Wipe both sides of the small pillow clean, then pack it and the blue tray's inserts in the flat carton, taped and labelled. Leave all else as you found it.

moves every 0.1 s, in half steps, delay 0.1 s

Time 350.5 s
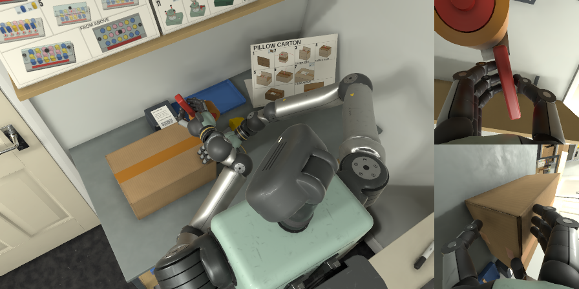C556 R500782426428561467446421473088t500446645i523552647m500552647r477552647e612691434 L481721439453522586414511450018t500519644i523477647m500483645r477488645e487757335

L495512496
L495510496
Rr500496500 L495508496
L496506498
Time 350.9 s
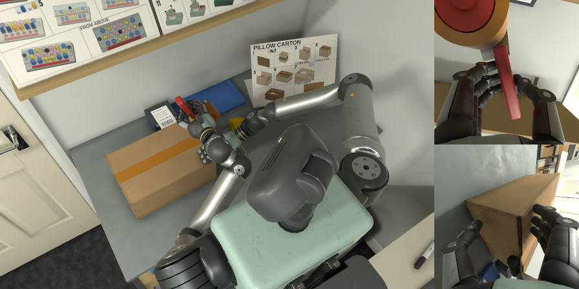C556 R500782426428561467446421473088t500446645i523552647m500552647r477552647e612691434 L481723439453522586414511450018t500519644i523477647m500483645r477488645e486758334

Rm500492500
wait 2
R506512499 L497500495
Re493500500 Le496492498
Re489496502 L495500496e490486492
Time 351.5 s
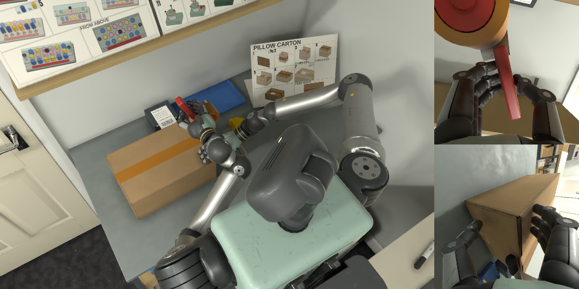C556 R500782426428561467446421473088t500446645i523552647m500552647r477552647e612691434 L481724440453522586414511450018t500519644i523477647m500483645r477488645e486758333

Ri500487500e487492501 Le488480488
Re484490500 Le488478484
Re481488500 Le487472482
Re481488500 Le484470481
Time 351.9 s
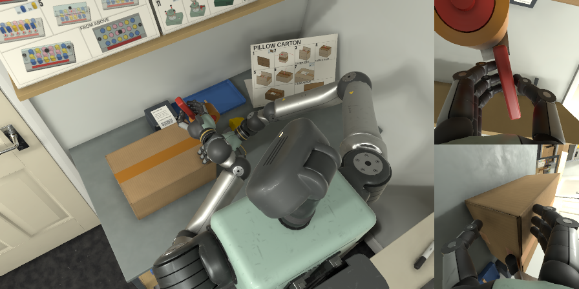C556 R500782426428561467445421473088t500446645i523552647m500552646r477552647e610689434 L481724440453522586414511450018t500519644i523477647m500483645r477488645e484755330

Re481488500 Le484468481
R504512500e480490498 Li500526489e487468482
Rm500493501e482490497 Le488468484
Ri500488500e483490499 Le490470487
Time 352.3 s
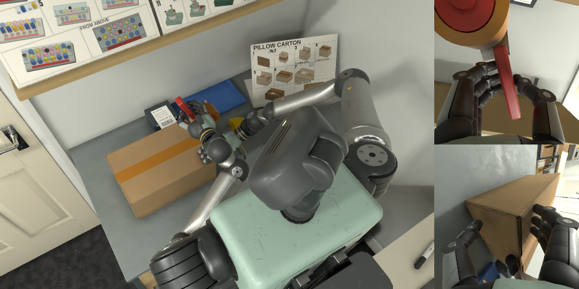C556 R500782426428561467445421473088t500446645i523552647m500552646r477552647e607685434 L481724440453522586414511450018t500519644i523477647m500483645r477488645e482748326

Re485492498 Le492476491
Re487496498 L494498494e494482494
R503510498 L495498496e496488498
Le497494502
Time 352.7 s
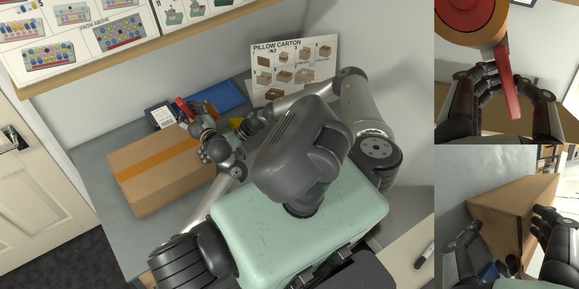C556 R500782426428561467446421473088t500446645i523552646m500552647r477552646e605683434 L481724439453522585414511450018t500519644i523477647m500483645r477488645e480743323

hold
Rm500493500
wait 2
Le507500500
L495500496e517502497
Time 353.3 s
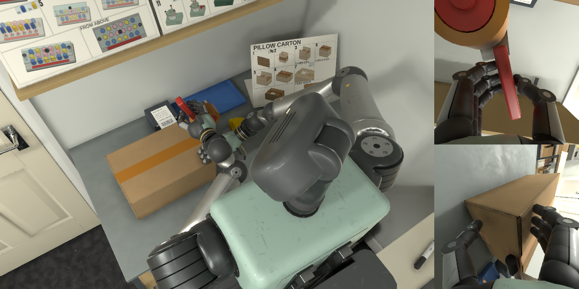C556 R500782426428561467446421473088t500446645i523552646m500552646r477552646e605683434 L481724440453522586414511450018t500519644i523477647m500483645r477488645e480743322

L497502495495500503500e521502497
Ri500488501r500497501 L495502496494500501500t500479491m500512496r500499501e521502499
L495502496494500501500
L494502494492500502500
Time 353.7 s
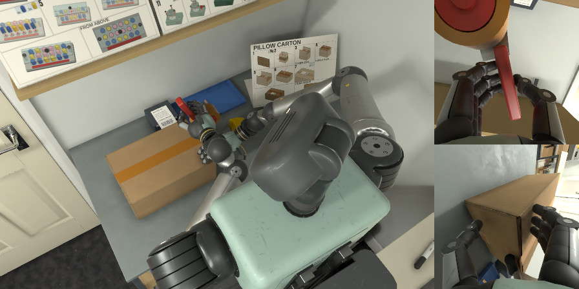C556 R500782426428561467446421473088t500446645i523552646m500552646r477552647e605683433 L481725440453524585414512450018t500519644i523477647m500483645r477487646e484744321

L495502496492500502500i500525490m500510497r500508496e515498505
Rr500497500 L495502496494500501500e523500503
L497502495494500501500e526500501
Li500525490r500504498e524500502
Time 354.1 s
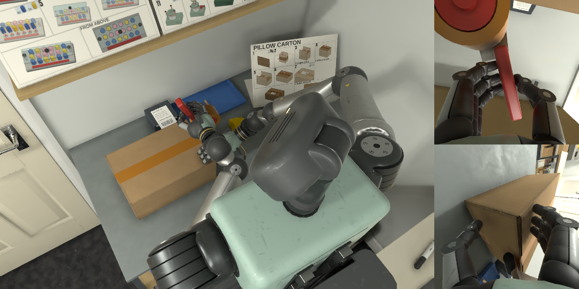C556 R500782426428561467446421473088t500446645i523552647m500552646r477552647e605683433 L481725440454527585414511450018t500519645i523478647m500484645r477489645e486744321

Rm500494501 L495500496495498503500e515498505
Le512498504
hold
Ri500488501
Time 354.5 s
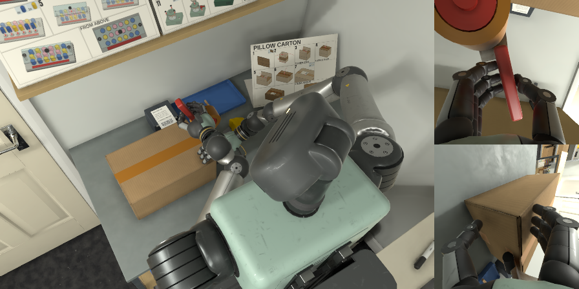C556 R500782426428561467446421473088t500446645i523552647m500552647r477552647e605683433 L481726440454529584415511449018t500519645i523478647m500484645r477489644e490744320

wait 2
L497498495
hold
Ri500488500 L499498491497500502500
L500496488
L500494488495500503500
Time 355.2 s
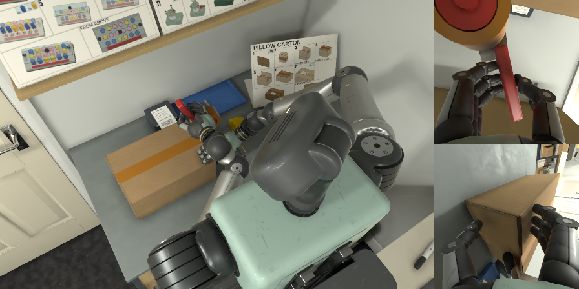C556 R500782426428561467446421473088t500446645i523552647m500552647r477552647e605683433 L481726439454530584415511449018t500519645i523478647m500484645r477489644e490744320

L501494490
L503496489495500503500
L502496487
L500496488497500502500e499498510
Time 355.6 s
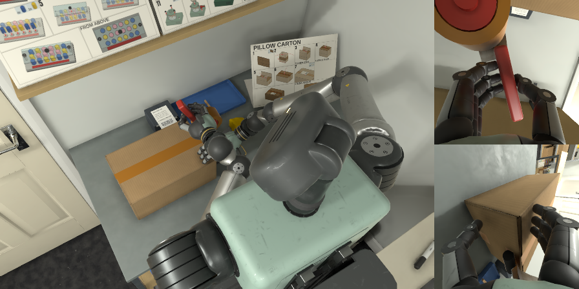C556 R500782426428561467446421473088t500446645i523552646m500552647r477552647e605683433 L482725437454531583415511449018t500519645i523478647m500484645r477489644e492744320

L499496491497500502500e492496514
Rm500493500 L498496492t500477489i500525489r500503499e494496513
L499496494497500502500
hold
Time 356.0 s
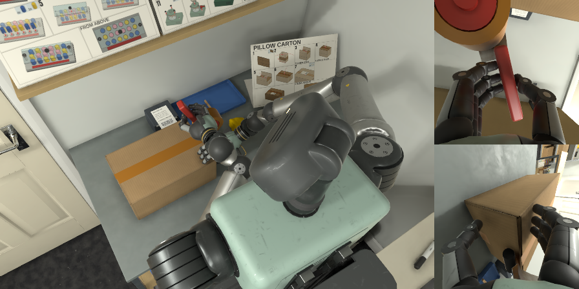C556 R500782426428561467446421473088t500446645i523552646m500552647r477552647e605683434 L483725436454532583415511449018t500519645i523478647m500484645r477489644e490744321

hold
L494498494496500505500
L492498495493500509500
L492498495494500510500
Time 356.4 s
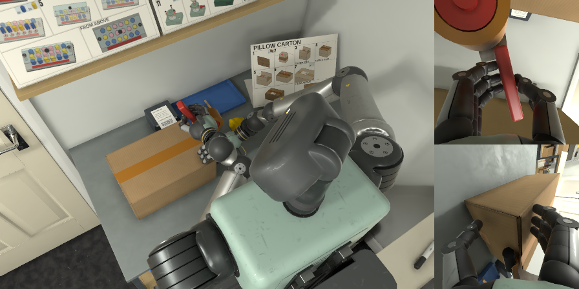C556 R500782426428561467446421473088t500446645i523552646m500552646r477552647e605683434 L483725436454533583415510449018t500520645i523478646m500484645r477489644e491744321

L493496497494500510500
L492494495e495494515
L492492495e489492516
Ri500489501m500494501 L492492495e493494516
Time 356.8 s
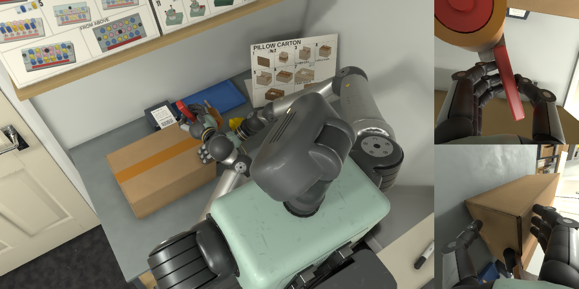C556 R500782426428561467446421473088t500446645i523552646m500552646r477552647e605683434 L482724436454533582414507449018t500520645i523477646m500484645r477490644e490743322

L493488497e499494514
L495488496e496492516
L495488496e491492520
L495490496i500527489m500509498r500502500e494492517
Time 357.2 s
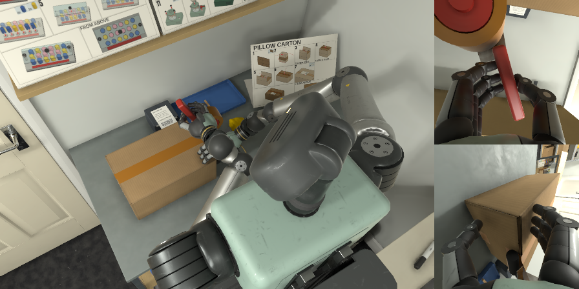C556 R500782426428561467446421473088t500446645i523552647m500552647r477552647e605683434 L482722436454533582414507449018t500520645i523477646m500484645r477490644e489742324

L493488497
L493488497
L495490496
Ri500488501 L495494496
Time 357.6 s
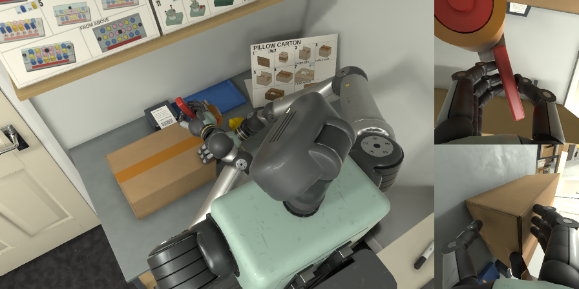C556 R500782426428561467446421473088t500446645i523552647m500552647r477552647e605683434 L482720436454533582414507449018t500520645i523477646m500484645r477490645e488742326

hold
Rm500493500
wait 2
Ri500488500 L491498493498500504500
L486498492500500500500
L480496491502498496500e506506487
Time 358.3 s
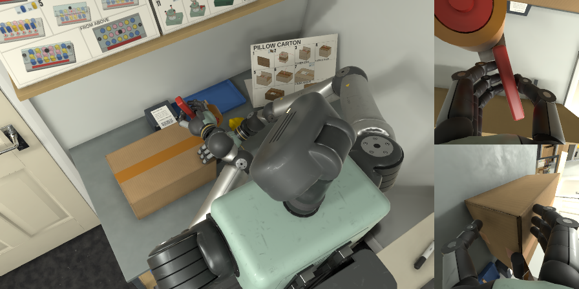C556 R500782426428561467446421473088t500446645i523552647m500552646r477552647e605683434 L481720436454533583415509449018t500520645i523477646m500484645r477489645e487742326

L477496488505498492500e517510478
L476498487506498490500e513510476
L475500485507498489500e508510474
L472502484507498489500e506510471
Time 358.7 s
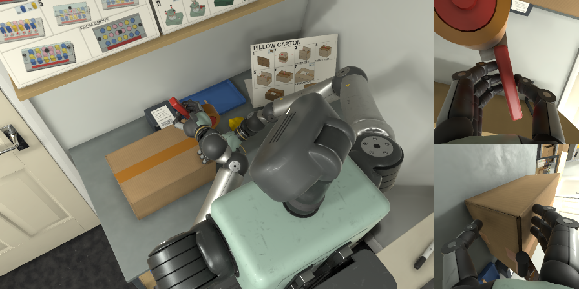C556 R500782426428561467446421473088t500446645i523552646m500552646r477552647e605683433 L478719434455532583416518448018t500519645i523478646m500484645r477489645e490744322

L471504482507498489500e496508470
Rm500494501 L471506482508498490500
L470508481507498491500
L470506481506498490500
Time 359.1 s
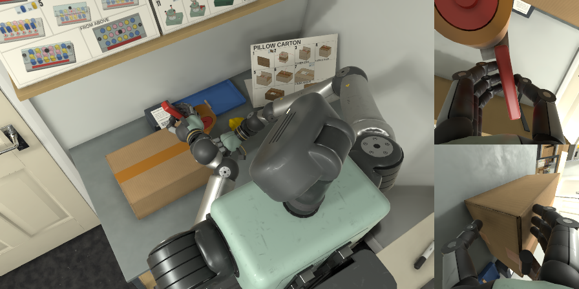C556 R500782426428561467446421473088t500446645i523552646m500552646r477552647e605683434 L472720431457531585420531449018t500519645i523478646m500484645r477488645e487746313

Ri500489501 L467506480507498489500
L466504478509498488500
L464500475511496484500r500505498
L463492473520494472500
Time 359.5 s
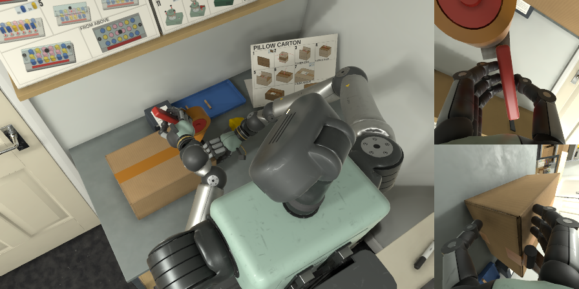C556 R500782426428561467446421473088t500446645i523552647m500552647r477552647e605683433 L466721428459530586424541449018t500519645i523480646m500484645r477488646e483747307

L459484473531494463500
L447480466532494464500i500519492r500510496
L433474458531496470500i500515493r500514494
L418468453527498479500i500513494r500517493
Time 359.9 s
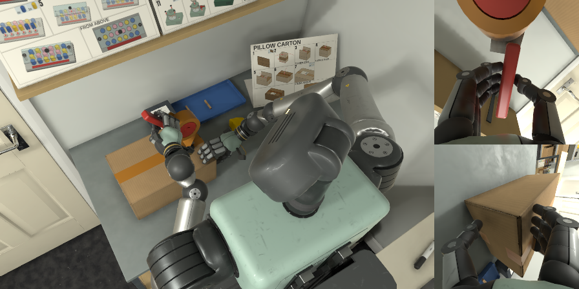C556 R500782426428561467446421473088t500446645i523552647m500552647r477552647e605683433 L456719422461523589439566456017t500518644i523487644m500484646r477482647e475747294

L416470452520500490500
L431478462513500495500
L458486476510500497500
L482492490i500512495r500518493
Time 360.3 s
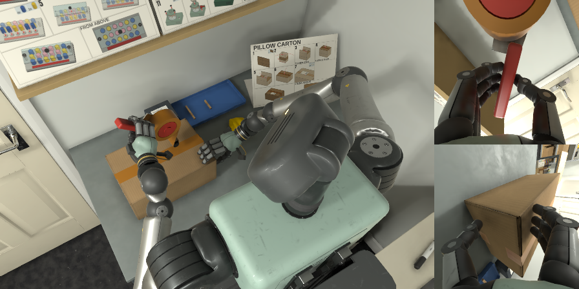C556 R500782426428561467445421473088t500446645i523552647m500552647r477552647e605683433 L439713413462513592446577466017t500518644i523488644m500484646r477482647e458741277

L496496498503500498500
hold
hold
hold
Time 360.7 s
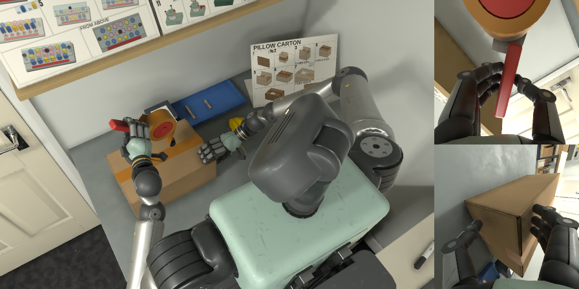C556 R500782426428561467446421473088t500446645i523552647m500552647r477552647e605683433 L437713412462512592446578468017t500518644i523487644m500484646r477482647e455739275

Li500511495r500519492
R504504500 L491498493502500496500
R504490502 L476500484504500495500
R495482515m500494500 L448502468508500493500e452462452
R483478534m500496500r500500501 L419506450510500489500
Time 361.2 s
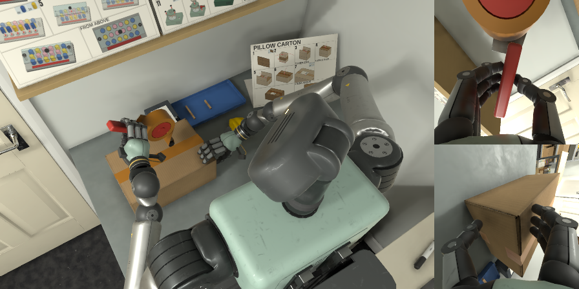C556 R500781426428561467445421473086t500446645i523549647m500550647r477551647e606682434 L434713410462511592447579468017t500518644i523487644m500484646r477482647e453738273

R473484544i500496500m500502500r500502500 L400510438511500487500t500478490i500510496
R471500545500500500500i500506500m500505500 L394510435512500486500
R478514537i500509499 L389510436512500486500
R491524520i500509499 L388510434512500486500
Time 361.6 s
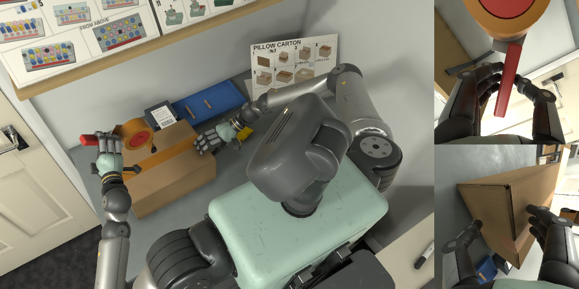C556 R495779435429562467444422473085t500446645i523543647m500548647r477551647e600682434 L414716399463508593453584474017t500518644i523487644m500484646r477482647e441723255

R500522504 L396508439512500486500
R507514496i500502500m500501500 L409506445512500488500r500520491
R510510485m500499500 L428504457510500489500
R518508471e510494501 L453502472508500493500i500509497e493486492
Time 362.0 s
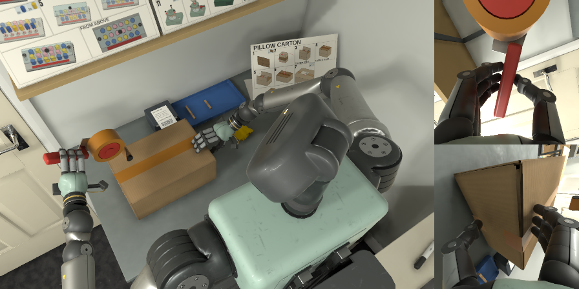C556 R494782438428561467445421473090t500446645i523554646m500554647r477554647e597685434 L391718385464504593461590481017t500518644i523487644m500484646r477482647e438712244

R525506460i500497501m500496500r500497500 L475500485504498495500e495492499
R528506458i500496501r500496500 Le499500503
R529506455i500495501m500495500r500495500
R531506454i500494501m500494501 L506494499503500498500
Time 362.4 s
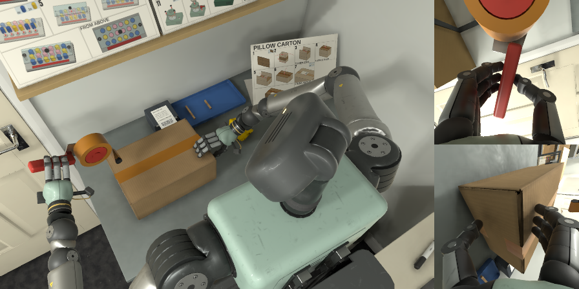C556 R497783432428561467445421473091t500447645i523556646m500555646r477555646e601683434 L383719381464503593464592483017t500518644i523487645m500484646r477482647e437709243

R529506459i500493501r500495501
R525506464m500494501r500495501
R519508470i500493501r500494501
R514508477i500492500m500493500
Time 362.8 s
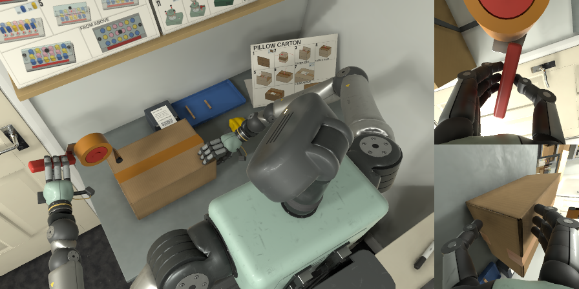C556 R501782424428561468445421473090t500446645i523555647m500554646r477554646e607683433 L384719381464503593464592484017t500518644i523487645m500484646r477482647e437710243

R513508483 L503496498
Ri500493500 Li500508497m500509496r500521490
Rm500493501r500494501 L503496498
Rm500492501r500493501
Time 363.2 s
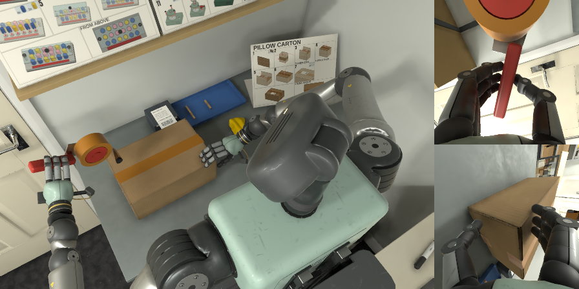C556 R502782422428561467445421474090t500446645i523551646m500554646r477554646e608683433 L384719381464503593464592483017t500518644i523487645m500484646r477482647e437710243

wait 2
Ri500496500m500492501r500493500
Ri500497500r500492500 L506494499
Rm500491501
hold
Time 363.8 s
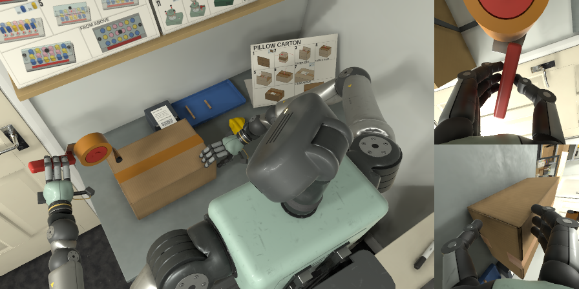C556 R502782422428561467445421474089t500446645i523550646m500553646r477553646e608683433 L384719381464503593464592483017t500518644i523487645m500484646r477482647e437710243

Ri500498501 Li500507498r500521490
Rm500491501
Rr500492501
Ri500498500
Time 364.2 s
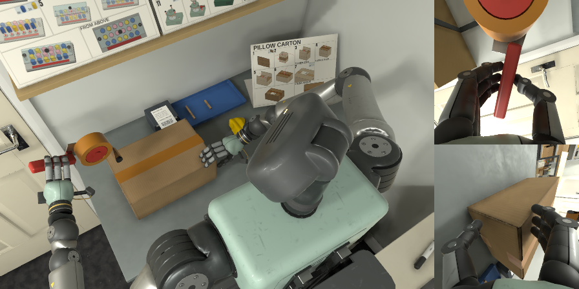C556 R502782422428561467445421473089t500446645i523551647m500553646r477553646e608683433 L384719381464503593464592483017t500518644i523487645m500484646r477482646e437710243

Ri500499500e497500502 Le495506503
Rm500490501e499504503 Le494510501
R510506494e504506502 Le494512501
Ri500499500e504508502 Le494514501
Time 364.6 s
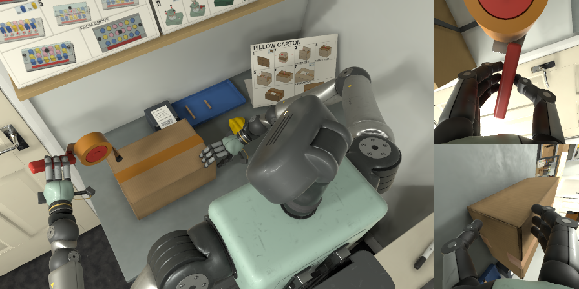C556 R502782422428561467445421473089t500446645i523551647m500553646r477553646e608683433 L384719381464503593464592483017t500518644i523487645m500484646r477482646e437710242

Re504510502 L503494498e493518500
Re507512503 Le491522501
Rm500490501e508514502 L504492500e491524501
Ri500500499r500492501e508516502 Lt500479491r500522490e489524502
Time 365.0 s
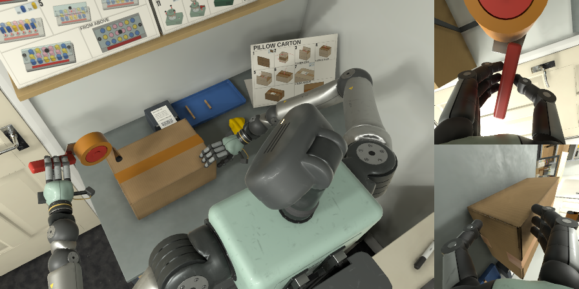C556 R502782422428561467445421473089t500446645i523551647m500553647r477552647e610685434 L384719381464503593464592483017t500518644i523487645m500484646r477482646e435714242

Re508516502 Le489526502
Re510518501 Le489526502
Ri500501501e510518501 Le489526502
Ri500501501e507518500 Le489526502
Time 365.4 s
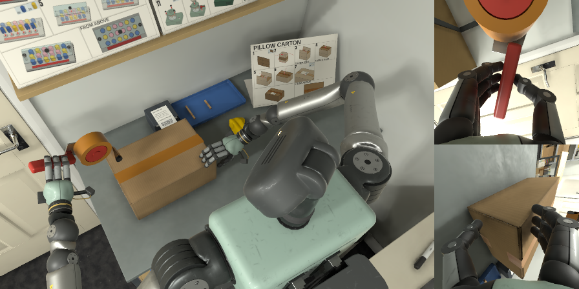C556 R502782422428561468445421473089t500446645i523551646m500553647r477553647e613689434 L384719381464503593464592483017t500518644i523487645m500484646r477482646e433719241

Rm500489500r500491500e509518499 Le488528503
Re509520499 Le488528503
Re509520499 Li500506498r500522489e489528504
R510508494e509520499 Le489528504
